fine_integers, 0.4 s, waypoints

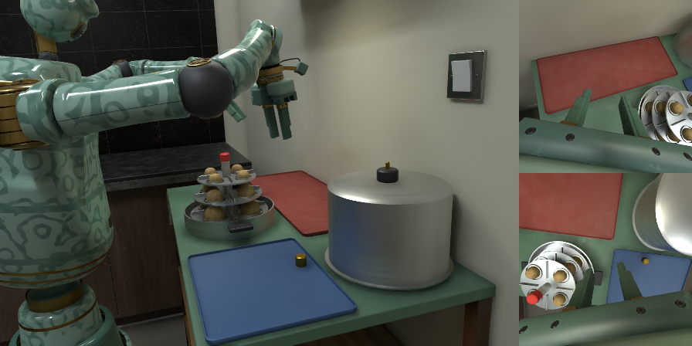R 569 -118 263, 16 3 -99, 34 -94 3, 36. L 569 297 267, 56 -30 -77, -48 -88 -1, 44. Base. Camera 279 -996 399, 25 94 -24, 96 -27 -6
56905,-11762,26305,-30799,-5504,-2525,3596,56889,29651,26732,27259,-7008,9889,4449,0,0,0

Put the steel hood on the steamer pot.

65264,-24211,25175,-31067,-2164,-4377,3596,56898,29652,26729,27265,-7005,9885,4449,12,3,-6
